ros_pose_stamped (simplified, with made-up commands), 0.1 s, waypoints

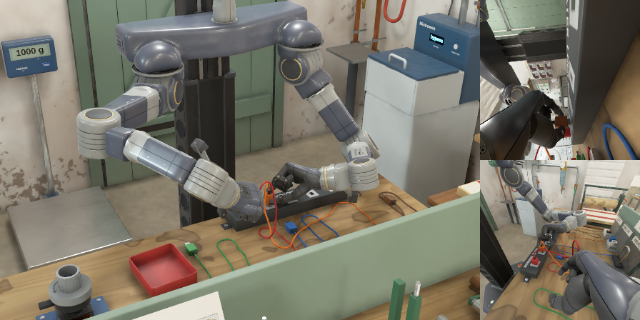R 450 -181 126, -52 3 -86, 5 100 0, 25, tips 15 19 124, 15 74 126, 7 43 74, -10 40 66, -22 39 59. L 343 -23 54, -8 -86 -50, 97 5 -23, 4, tips 9 -36 123, 18 -65 126, 7 -45 63, -10 -43 56, -22 -42 51. Base. Camera 1516 -717 900, -78 40 -48, 46 89 0
right_pose: {position: {x: 0.4504, y: -0.1805, z: 0.1260}, orientation: {x: -0.023, y: -0.963, z: -0.008, w: 0.268}}
right_gripper: {position: 0.0248}
right_thumb: {thumb_x: 0.0151, thumb_y: 0.0190, thumb_z: 0.1242}
right_index: {index_x: 0.0149, index_y: 0.0742, index_z: 0.1255}
right_middle: {middle_x: 0.0067, middle_y: 0.0432, middle_z: 0.0744}
right_ring: {ring_x: -0.0098, ring_y: 0.0399, ring_z: 0.0659}
right_little: {little_x: -0.0216, little_y: 0.0392, little_z: 0.0593}
left_pose: {position: {x: 0.3427, y: -0.0230, z: 0.0543}, orientation: {x: 0.555, y: 0.665, z: -0.410, w: 0.285}}
left_gripper: {position: 0.0039}
left_thumb: {thumb_x: 0.0095, thumb_y: -0.0361, thumb_z: 0.1227}
left_index: {index_x: 0.0175, index_y: -0.0655, index_z: 0.1255}
left_middle: {middle_x: 0.0068, middle_y: -0.0445, middle_z: 0.0628}
left_ring: {ring_x: -0.0098, ring_y: -0.0428, ring_z: 0.0557}
left_little: {little_x: -0.0217, little_y: -0.0416, little_z: 0.0513}
base: {forward: 0.0000, left: 0.0000, turn_left: 0.000}

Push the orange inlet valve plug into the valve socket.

right_pose: {position: {x: 0.4502, y: -0.1806, z: 0.1265}, orientation: {x: -0.019, y: -0.964, z: -0.011, w: 0.266}}
right_gripper: {position: 0.0249}
right_thumb: {thumb_x: 0.0148, thumb_y: 0.0183, thumb_z: 0.1245}
right_index: {index_x: 0.0149, index_y: 0.0744, index_z: 0.1255}
right_middle: {middle_x: 0.0067, middle_y: 0.0433, middle_z: 0.0746}
right_ring: {ring_x: -0.0099, ring_y: 0.0399, ring_z: 0.0659}
right_little: {little_x: -0.0210, little_y: 0.0394, little_z: 0.0589}
left_pose: {position: {x: 0.3444, y: -0.0229, z: 0.0521}, orientation: {x: 0.558, y: 0.665, z: -0.403, w: 0.290}}
left_gripper: {position: 0.0000}
left_thumb: {thumb_x: 0.0175, thumb_y: -0.0591, thumb_z: 0.1137}
left_index: {index_x: 0.0199, index_y: -0.0372, index_z: 0.1142}
left_middle: {middle_x: 0.0068, middle_y: -0.0446, middle_z: 0.0627}
left_ring: {ring_x: -0.0099, ring_y: -0.0430, ring_z: 0.0553}
left_little: {little_x: -0.0210, little_y: -0.0407, little_z: 0.0520}
base: {forward: -0.0003, left: -0.0002, turn_left: 0.000}
